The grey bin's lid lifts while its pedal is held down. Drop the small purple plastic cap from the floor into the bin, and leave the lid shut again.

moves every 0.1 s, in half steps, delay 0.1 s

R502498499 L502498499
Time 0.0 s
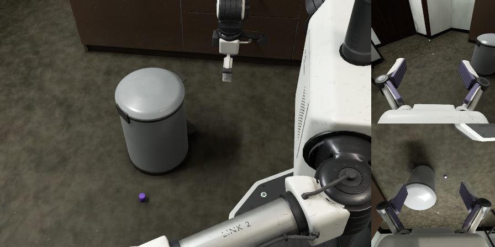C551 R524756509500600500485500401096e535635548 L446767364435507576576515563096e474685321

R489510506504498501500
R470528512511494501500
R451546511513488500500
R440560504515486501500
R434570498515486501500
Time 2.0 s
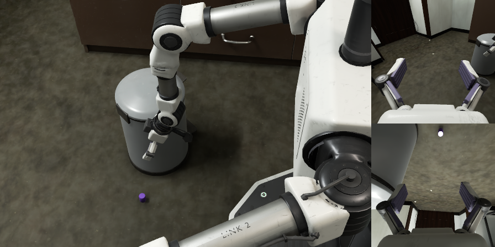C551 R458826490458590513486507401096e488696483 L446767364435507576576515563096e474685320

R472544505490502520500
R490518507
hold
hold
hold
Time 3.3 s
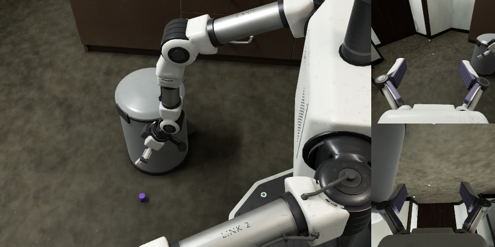C551 R452833491448585508484500401096e493709486 L446767364435507576576515563096e474685320

R502520499e501524502 L502520499e499524503
R501530502e501534502 L502530499e500534500
R501536502e501542502 L502536499e499540503
R500546500e504552501 L501544502e498548507
R500548500e506554500 L501548502e498552507
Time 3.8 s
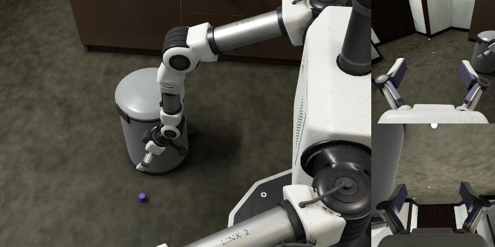C551 R452841491448585508484500401096e493716486 L446775364435507576576515563096e474692321

R502546499e504552501 L503546501e499550504
R500540500e503546501 L502540499e501544502
R500536500e500542500 L502536499e500540500
R500538500e500542500 L500536500e500540500
R502540499e501546502 L501538502e499542503
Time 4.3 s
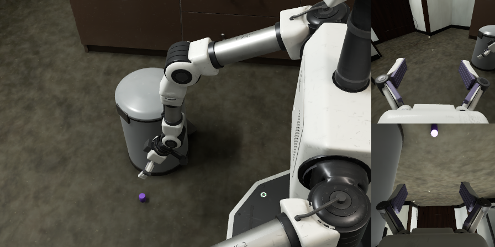C551 R452853491448585508484500401096e493728486 L446787364435507576576515563096e474704321

R503542501e503548501 L501542502e499546504
R501540502e503544501 L502540499e499544503
R500536500e503542501 L502536499e501542502
R500532500e500538500 L502532499e500536500
R502536499e500542500 L501536502e499540503
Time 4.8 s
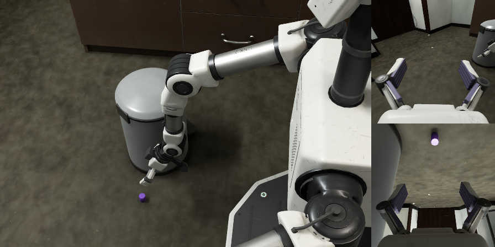C551 R452864491448585508484500401096e493739486 L446798364435507576576515563096e474715321

R500538500e500542500 L501536502e498540501
R500542500e502548499 L501542502e499546503
R500542500e503548501 L502542499e501546502
R502536499e501542502 L502536499e500540500
R502538499e501544502 L502536499e501542502
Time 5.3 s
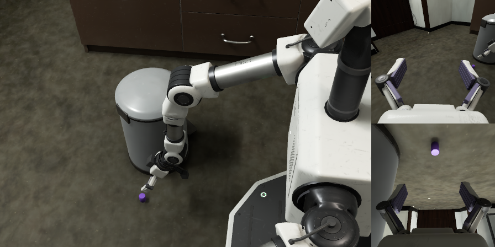C551 R452875491448585508484500401096e493750486 L446809364435507576576515563096e474726322

R500536500e501542502 L501536502e499540503
R501538502e501544502 L501538502e499542503
R501538502e501544502 L500538500e500542500
R500538500e500544500 L502538499e500542500
R500532500e498538501 L502532499e499536498
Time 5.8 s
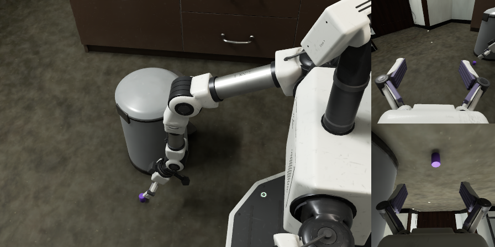C551 R453886491448585508484500401096e493761486 L446820364435507576576515563096e474737321

R500524500e496530501 L500524500e501528496
R500516500e498522501 L501514502e499520498
hold
hold
L500500500
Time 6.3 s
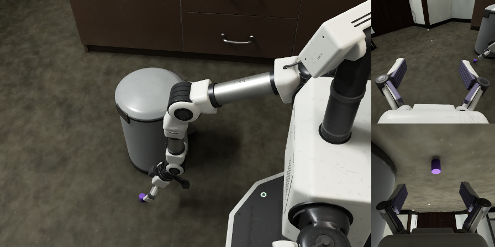C551 R452890491448585508484500401096e492766486 L446824364435507576576515563096e474742320

hold
hold
R489518499501500502500
R477538499501500502460
R470548499500500500460
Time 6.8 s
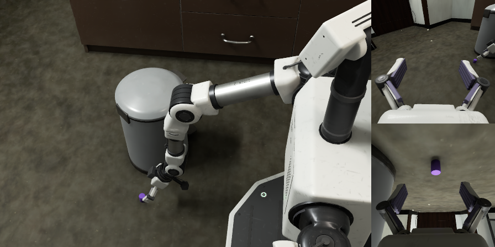C551 R451893491448585509484501401096e493768485 L446825364435507576576515563096e474742321

R468546500500500500460
R473544500
R479538498499500503500
R483532499
R487524500
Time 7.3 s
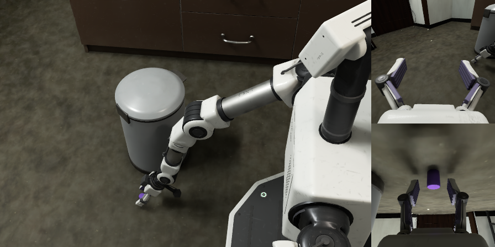C551 R443905491448585508484500401055e502785484 L446825364435507576576515563096e474742321

R494512500
hold
hold
R502498499500500500463
hold
R502500499
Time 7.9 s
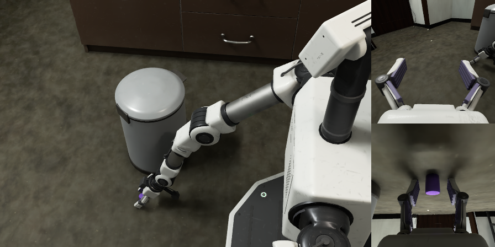C551 R442908490448585508484500401055e507792483 L446825364435507576576515563096e474742321

hold
R501502502
hold
R501502502500500500492
hold
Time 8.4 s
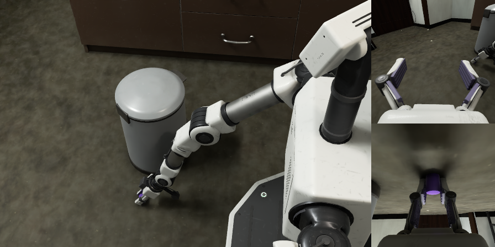C551 R442908490448585508484500401023e507792483 L446825364435507576576515563096e474742321

hold
R501500502
R501496502
R503476501
R504450501
R506426500
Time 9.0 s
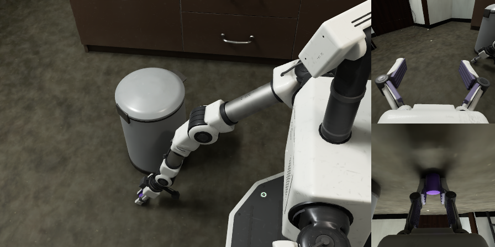C551 R442906490448585508484500401023e504789483 L446825364435507576576515563096e474742321

R506420500
R504446501
hold
hold
R500498500
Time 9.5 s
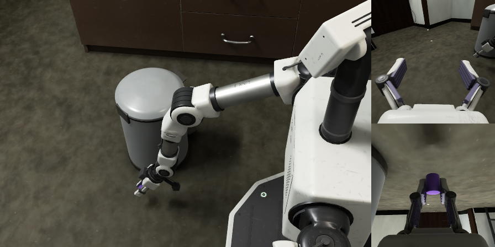C551 R444892490448585508484500401023e494770484 L446825364435507576576515563096e474742321

R504496501
R527494506500494500500
R555490514501490497500
R576486520502488493500
R590482526501486491500
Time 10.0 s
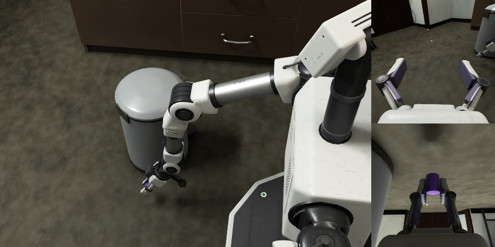C551 R451891492448585507489501401023e493768487 L446825364435507576576515563096e474742321

R600480531499484492500
R603478534496484495500
R601480539494486495500
R601484546495488497500
R596488558497490499500
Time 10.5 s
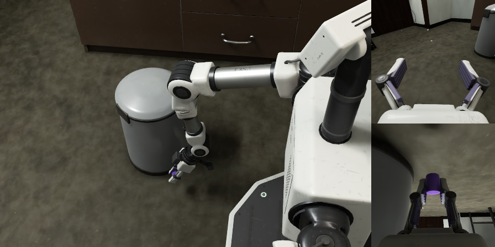C551 R478885501453588498502500400023e493760500 L446825364435507576576515563096e474742321

R591494568499492503500
R585496576501494504500
R577498583502496506500
R564500591502500506500
R553502601504502507500
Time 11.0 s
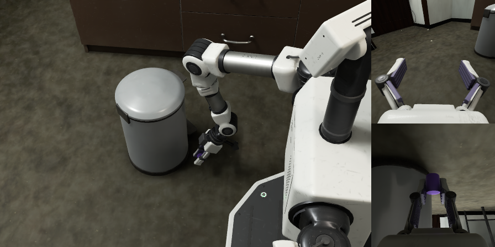C551 R500884521450587495508499400023e505761525 L446825364435507576576515563096e474742321

R533504605506504506500
R518504610506506506500
R504504612508506504500
R494506613509506503500
R481506611509502501500
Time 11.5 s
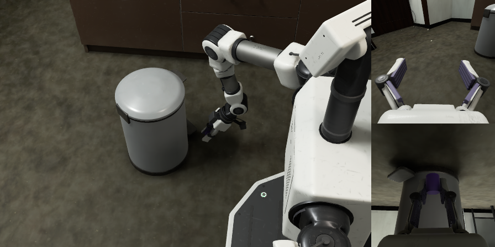C551 R506885549446584501505505400023e520763542 L446825364435507576576515563096e474742321

R474506605510496499500
R466506592510490497500
R460508578511488494500
R457506558510488493500
R460504540510490493500
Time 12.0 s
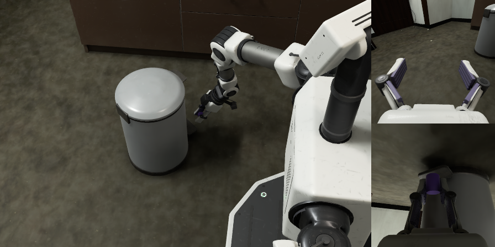C551 R498888574448585504512512401023e527767545 L446825364435507576576515563096e474742321

R475500520508494498500
hold
R497498499500500500500
hold
hold
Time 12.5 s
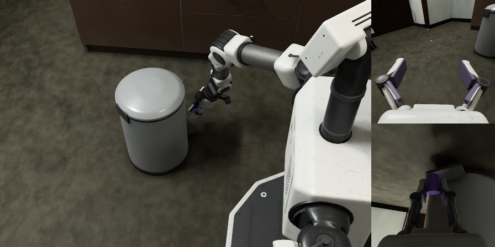C551 R494889578449586505516515403023e526770544 L446825364435507576576515563096e474742321

hold
hold
R501496497
R501496496
hold
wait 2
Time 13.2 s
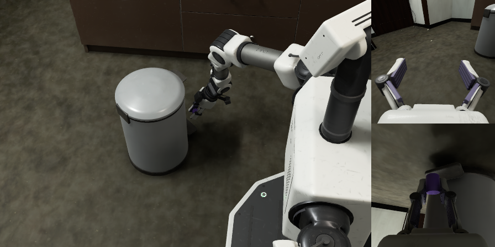C551 R494888577450586505516515402023e526769544 L446825364435507576576515563096e474742321

R490512488
R480528477
R475542474502500499500
R478548478
R485548480502500499500
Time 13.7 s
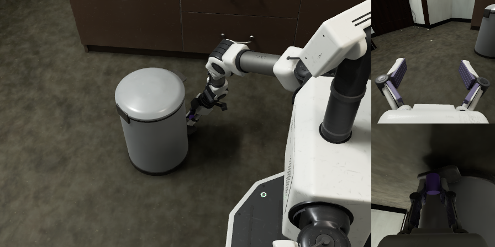C551 R490895573450587505517515403023e525776539 L446825364435507576576515563096e474742321

R490546482
R489552478498500501500
R488548475
R490534474
hold
